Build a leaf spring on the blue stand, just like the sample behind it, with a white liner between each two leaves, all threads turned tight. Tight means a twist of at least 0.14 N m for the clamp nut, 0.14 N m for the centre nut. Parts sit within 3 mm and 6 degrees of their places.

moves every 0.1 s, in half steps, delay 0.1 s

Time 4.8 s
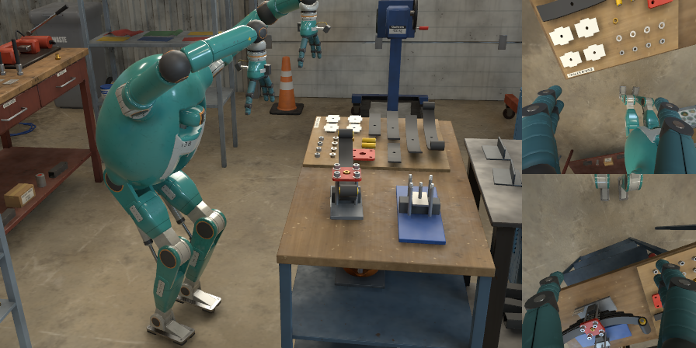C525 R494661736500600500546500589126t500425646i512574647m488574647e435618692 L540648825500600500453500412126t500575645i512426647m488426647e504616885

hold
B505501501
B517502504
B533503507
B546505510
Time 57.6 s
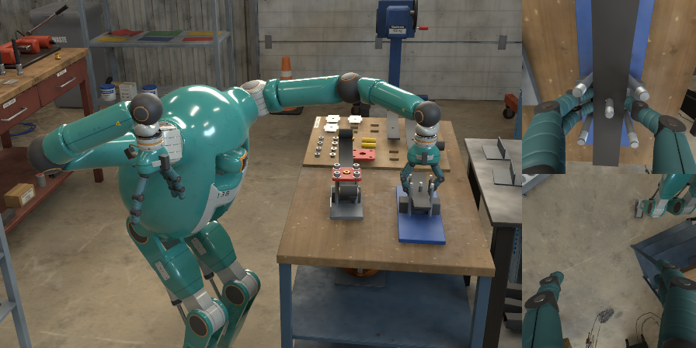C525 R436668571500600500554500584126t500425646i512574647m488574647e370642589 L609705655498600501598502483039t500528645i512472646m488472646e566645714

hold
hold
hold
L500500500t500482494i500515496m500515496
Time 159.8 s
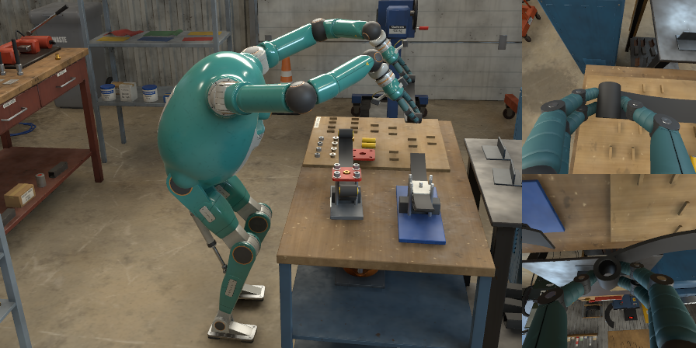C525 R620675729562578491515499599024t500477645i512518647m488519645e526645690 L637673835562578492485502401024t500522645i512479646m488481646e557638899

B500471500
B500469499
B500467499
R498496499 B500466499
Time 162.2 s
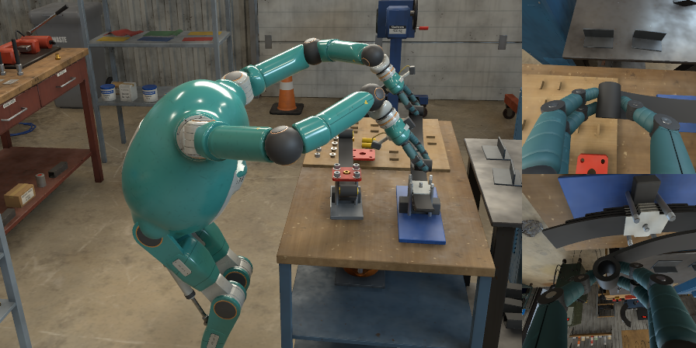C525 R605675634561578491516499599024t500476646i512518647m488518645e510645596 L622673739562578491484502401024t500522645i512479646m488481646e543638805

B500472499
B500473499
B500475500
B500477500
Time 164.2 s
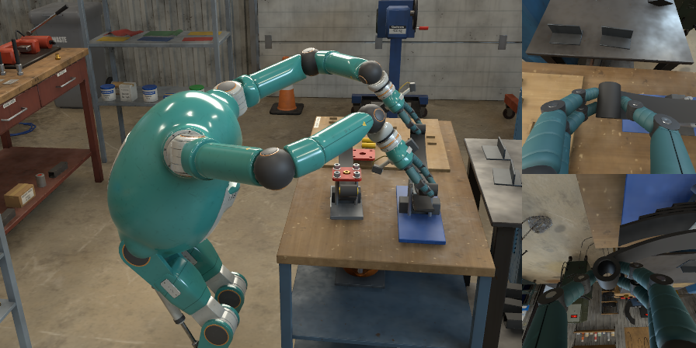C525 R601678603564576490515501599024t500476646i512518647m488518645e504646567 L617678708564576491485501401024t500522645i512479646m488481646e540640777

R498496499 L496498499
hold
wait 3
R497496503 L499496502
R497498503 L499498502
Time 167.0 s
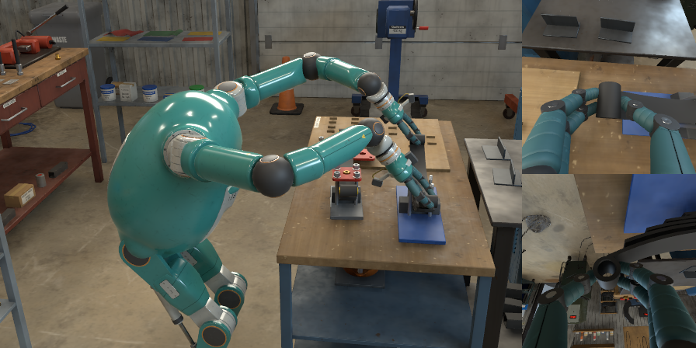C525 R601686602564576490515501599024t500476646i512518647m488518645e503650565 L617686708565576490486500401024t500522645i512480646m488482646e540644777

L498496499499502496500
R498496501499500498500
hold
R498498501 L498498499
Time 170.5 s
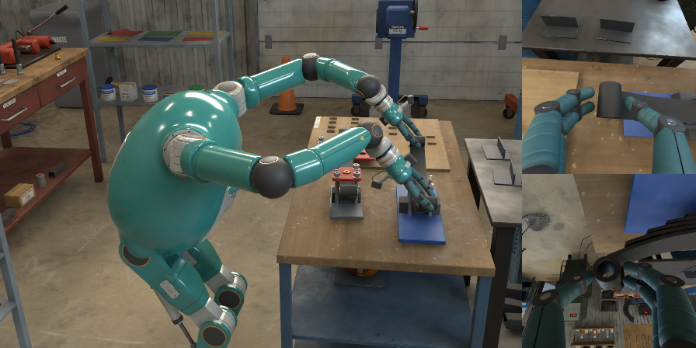C525 R601687602566575489515501599040t500471645i512528646m488528646e503651565 L617687708566574490485500401040t500529645i512472647m488472647e540645778

R500474500501500504500 L494474500
R496446499502500509500 L482446506
R479424494503500511500 L469426525
R459424485502500515500 L457428546
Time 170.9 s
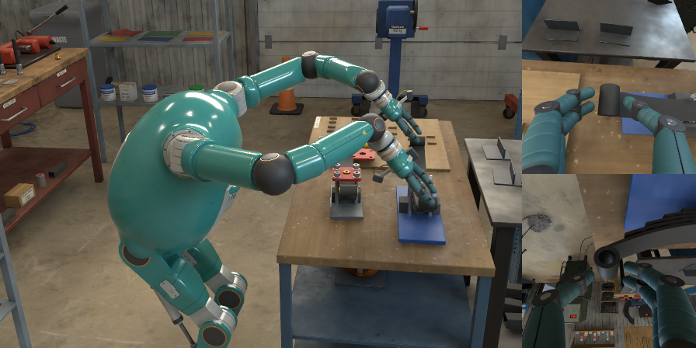C525 R601681602563577490515501599040t500471645i512528646m488528646e504648566 L616681709566574490485500401040t500529645i512472647m488472647e539642779

R430446475502500517500 L451452574501498502500
R409474470504502518500 L450480594500498506500
R398490465504502518500e434480460 L451498605501500511500
R396496464504500518500e426482460 L451498605502500515500
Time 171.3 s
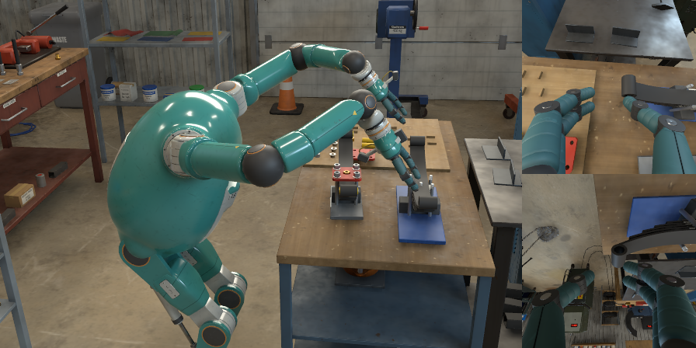C525 R587670597554584491515501599040t500471645i512528646m488528646e496642562 L605671724565576490486500401040t500529645i512472647m488472647e529638792

R394498463504500518500e425486463 L451498605502500517500
R396500464503500519500e422488467 L451498605502500517500
R396500464503500519500 L451498605504500518500
R396498464503500519500 L453500606504500518500
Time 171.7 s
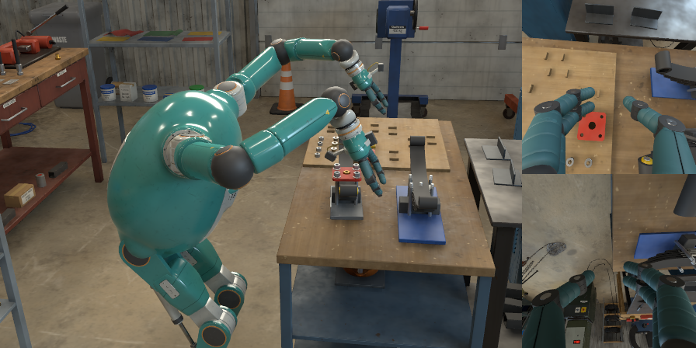C525 R564669590543590493515500599040t500471645i512528646m488528646e479639554 L594671747556582491485499401040t500529645i512472647m488472647e512637806

R396498462503502519500 L453498607502500515500
R396498462503502519500 L451498607502500515500
R394498463504500518500 L451500605504500518500
R394498463504500518500 L453498606504500518500
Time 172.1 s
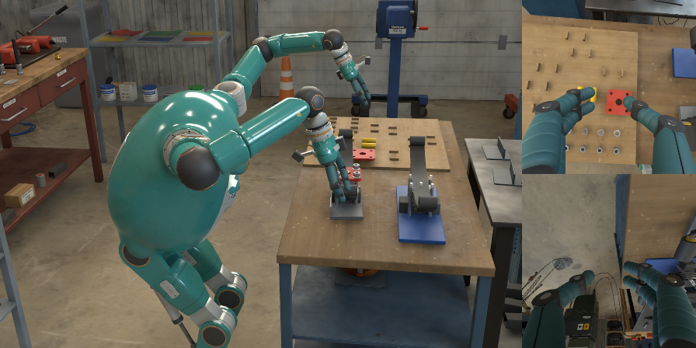C525 R541669582531595495515500599040t500471645i512528646m488528646e461637549 L583671770546588493485499401040t500529645i512472647m488472647e496637814

R396498464503500519500 L451498605504498518500
R398498465503500519500 L451500605504498516500e453506512
R398498465503502519500 L451500605504500516500
R398498465503502519500e418504513 L451500605502500515500
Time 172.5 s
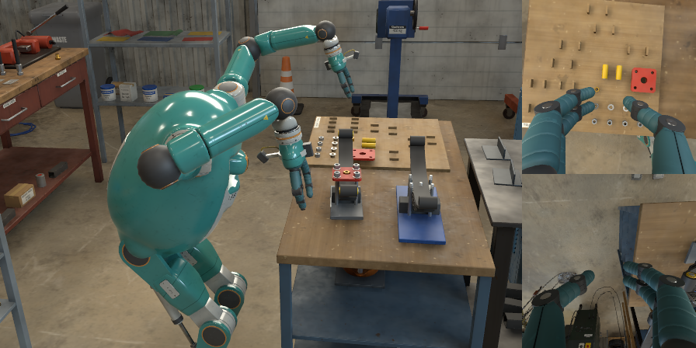C525 R518668574519598497515500599040t500471645i512528646m488528646e441635550 L572671793535594495486500401040t500529645i512472647m488472647e484637818

R402498466504500518500 L451500607504500518500
R409498468502500515500 L451498607504500518500
R424498474500500515500 L451500605504500518500
R439498480501500513500 L451500605504498516500
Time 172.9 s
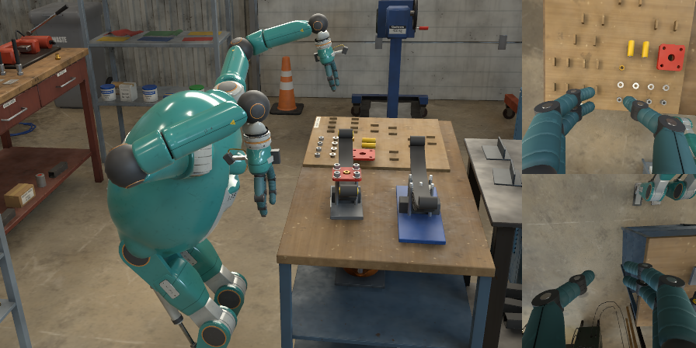C525 R496668567507600499516500599040t500471645i512528646m488528646e423636554 L561671816523597496485499401040t500529645i512472647m488472647e477637819

R459500485502500509500 L451500605504498516500e500502500
R474500489 L452498603504500516500e510504501
R487498494 L453500599504500516500
R496500499499500502500 L456500594504500516500
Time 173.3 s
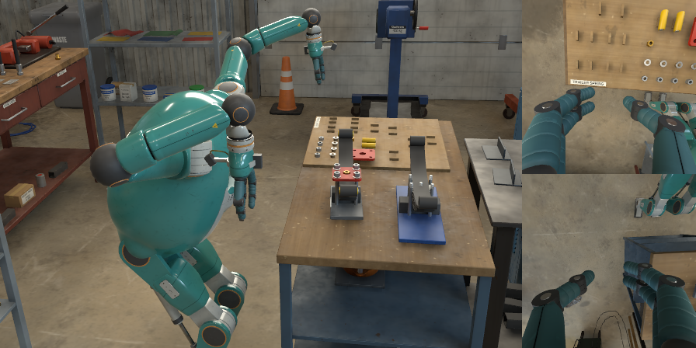C525 R486668563501600500515499599040t500471645i512528646m488528646e416636557 L550671839512599498485499401040t500529645i512472647m488472647e477638819

L464500581505500514500
L470500565503500511500
L480500544504500507500
L488500530503500505500
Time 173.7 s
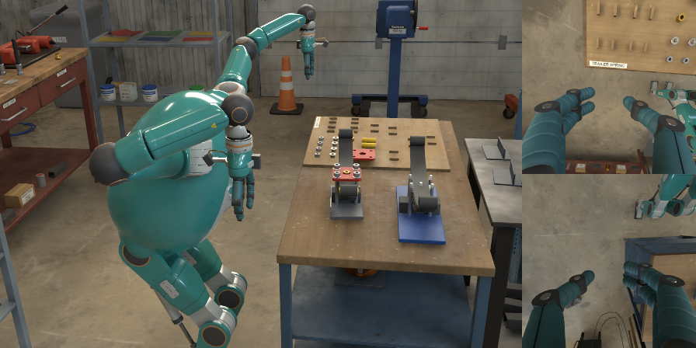C525 R485668563500600500515500599040t500471645i512528646m488528646e416636557 L542671857502600499485499401040t500529645i512472647m488472647e482637818

L494500515
hold
hold
hold
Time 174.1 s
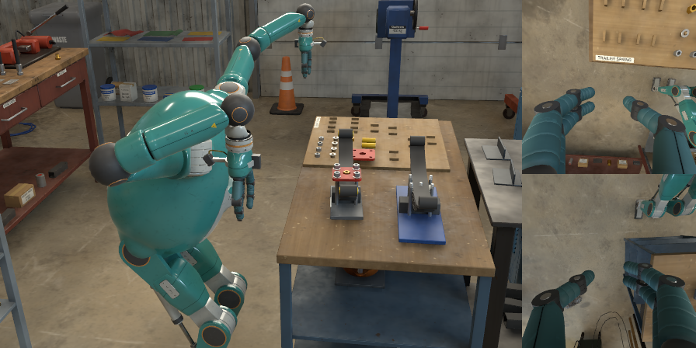C525 R485668563500600500515500599040t500471645i512528646m488528646e416636557 L540671861500600500485500401040t500529645i512472647m488472647e485637817

L510506486500480500500
L520512470500458500500
L529518454502438499500
L536522443501422498500
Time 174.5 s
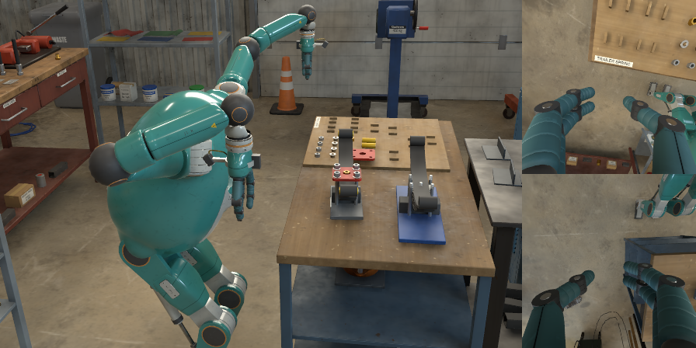C525 R485668563500600500515500599040t500471645i512528646m488528646e416636557 L542672858500600500500500400040t500529645i512472647m488472647e484637817

L540526436499410498500
L544528435501406498500e508508502
L545530433501404498500
L545530433499404498500
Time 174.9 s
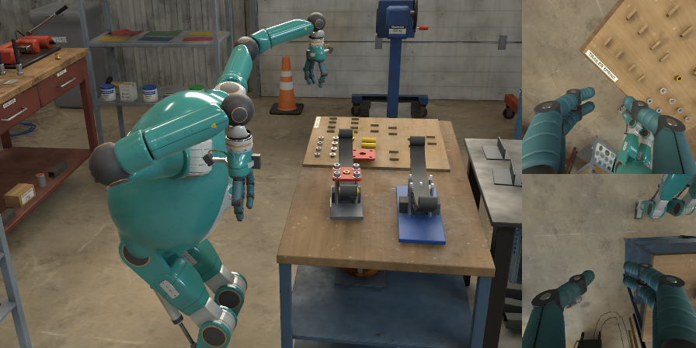C525 R485668563500600500515500599040t500471645i512528646m488528646e416636557 L550678845500600501560501420040t500529645i512472647m488472647e483637818

L542532435498402499500
L543532433499402498500
L542534435501404498500
L542534437501404498500
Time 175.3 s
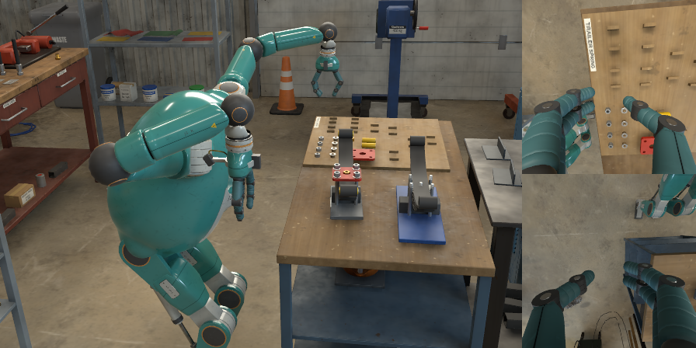C525 R485668563500600500515500599040t500471645i512528646m488528646e416636557 L560685830500600501598500480040t500529645i512472647m488472647e487638817

L542536435499404498500
L542538437499404498500
L539540438500404500500
L539542440500406500500
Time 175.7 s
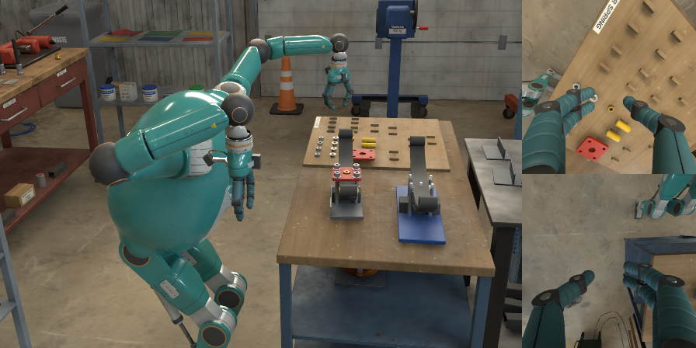C525 R485668563500600500515500599040t500471645i512528646m488528646e416636557 L569692816500600501587499550040t500529645i512472647m488472647e495639815

L534542449499414498500
L528542458499424498500
L519538468500436500500
L514534477500450500500
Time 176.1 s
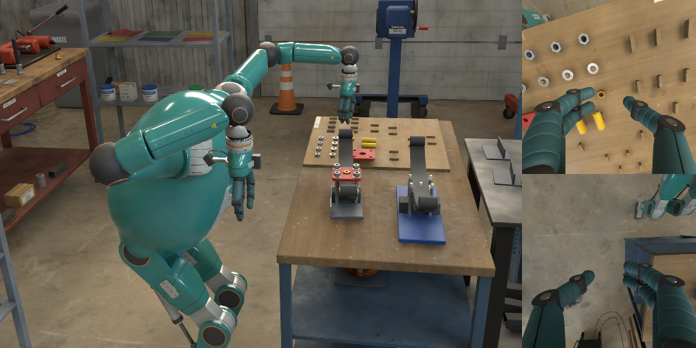C525 R485668563500600500515500599040t500471645i512528646m488528646e416636557 L577702804500600501539499592040t500529645i512472647m488472647e503642813

L508528486500472500500
L504522493
L501512498
L500504500
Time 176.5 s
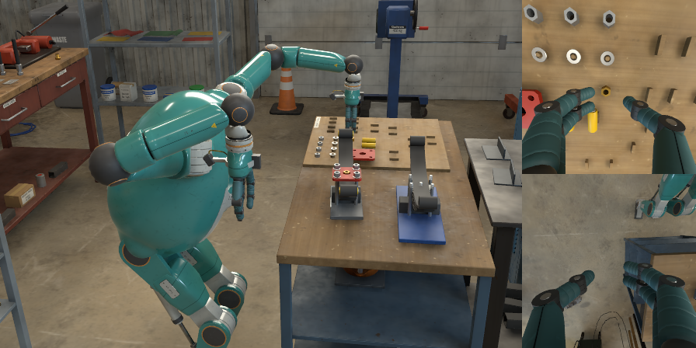C525 R485668563500600500515500599040t500471645i512528646m488528646e416636557 L579708801499600501517499599040t500529645i512472647m488472647e506643812

hold
hold
hold
L503518497499500498500t500495500i500505500m500505500
L505534495e505500497
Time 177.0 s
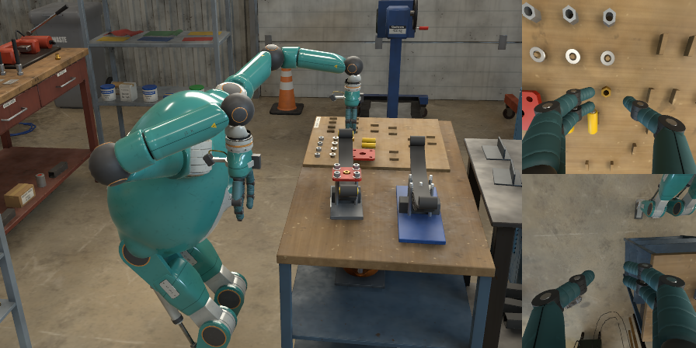C525 R485668563500600500515500599040t500471645i512528646m488528646e416636557 L579709801500600501517499599040t500529645i512472647m488472647e506644812

L503540495i500505500m500505500
L503534497t500499500i500501500m500501500
L500528500t500494499i500505499m500505499
L500518500t500498500i500502500m500503500
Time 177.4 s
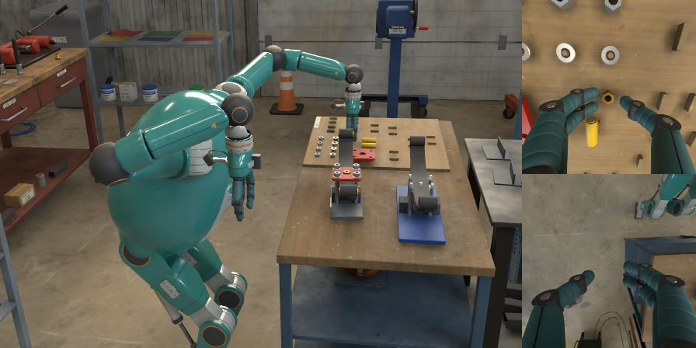C525 R485668563500600500515500599040t500471645i512528646m488528646e416636557 L580717800500600500517500599030t500524645i512477647m488477647e507644811

Lt500495499i500505499m500505499
Lt500501500i500499500m500499500
Lt500501501i500500501m500500501
Li500499501
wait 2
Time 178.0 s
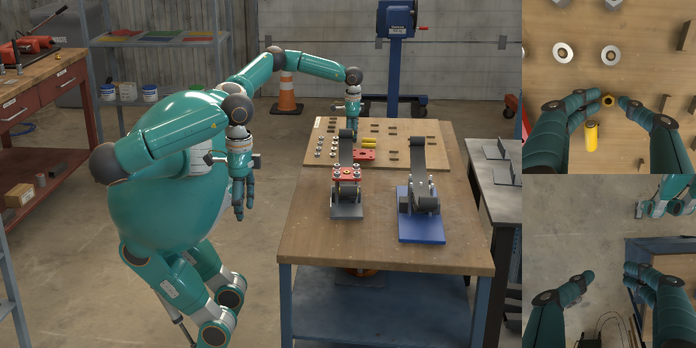C525 R485668563500600500515500599040t500471645i512528646m488528646e416636557 L580718800501600500517500599025t500522646i512480647m488480647e508645811

hold
Lt500494500i500505500m500505500
hold
Lt500494500i500505500m500506500
Lt500494500i500505500m500506500
Lt500494500i500505500m500507500
